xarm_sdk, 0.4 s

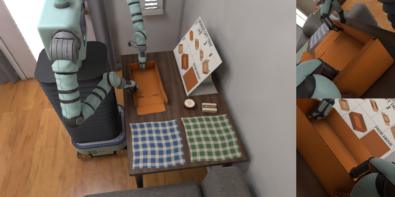R 295 -134 30, 12 2 -99, 97 23 12, 1, tips 13 34 103, 17 49 104, 1 46 105. L 374 69 20, 0 0 -100, -4 100 0, 3, tips 13 -31 104, 17 -47 105, 4 -47 105. Base. Camera 290 -987 1063, 7 60 -79, 99 -13 -1
right.set_servo_cartesian([295.3, -134.3, 29.6, 173.3, 0.3, 103.3])
right.set_gripper_position(7)
right.move_thumb(12.9, 33.9, 102.7)
right.move_index(17.4, 48.6, 104.2)
right.move_middle(0.9, 45.7, 105.0)
left.set_servo_cartesian([373.7, 69.2, 20.4, -179.9, -0.3, -177.5])
left.set_gripper_position(35)
left.move_thumb(13.2, -31.2, 103.8)
left.move_index(17.1, -46.9, 105.0)
left.move_middle(4.4, -47.3, 104.9)
base.move(0.0, 0.0, 0.0)

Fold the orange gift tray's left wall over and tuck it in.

right.set_servo_cartesian([296.3, -164.9, 40.8, 166.4, -0.2, 106.7])
right.set_gripper_position(218)
right.move_thumb(12.8, 21.0, 104.2)
right.move_index(17.3, 61.4, 105.1)
right.move_middle(0.8, 58.4, 104.6)
left.set_servo_cartesian([373.4, 70.5, 18.3, -180.0, -0.4, -177.5])
left.set_gripper_position(0)
left.move_thumb(17.0, -58.7, 89.8)
left.move_index(16.5, -28.0, 95.9)
left.move_middle(4.2, -36.7, 99.9)
base.move(-0.1, 0.0, 0.0)
